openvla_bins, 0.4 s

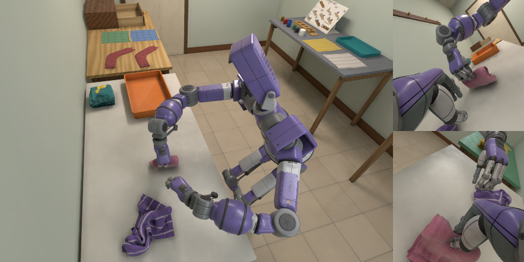R -154 156 1166, -13 45 88, 25 87 -41, 3, tips 16 29 126, 21 48 125, 8 47 125, -13 47 122. L -90 256 1045, -35 36 87, 56 82 -12, 30, tips 15 -24 125, 21 -69 126, 4 -70 125, -12 -69 122. Base. Camera 1034, 5 -70 -71

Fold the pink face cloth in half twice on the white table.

125 106 128 127 127 129 0 128 128 128 128 128 128 128 128 128 128 128 128 128 128 128 128 128 128 80 128 128 128 128 128 128 128 128 128 128 128 128 128 128 128
